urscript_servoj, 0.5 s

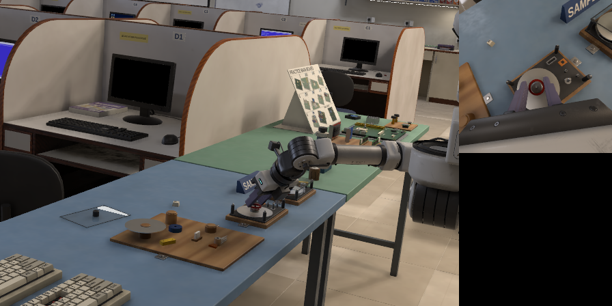R joints 95 90 -89 128 -129 74 71, 690 -275 51, 57 -36 -74, -53 -85 0, 32. Torso joints 550. Camera 241 1366 578, 30 -93 -23, -94 -33 8
servoj([1.6613, 1.5756, -1.5560, 2.2370, -2.2433, 1.2939, 1.2310])
rq_move(181)
set_torso([0.550])

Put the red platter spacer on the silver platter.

servoj([1.6606, 1.5589, -1.5816, 2.2363, -2.2736, 1.2865, 1.2372])
rq_move(190)
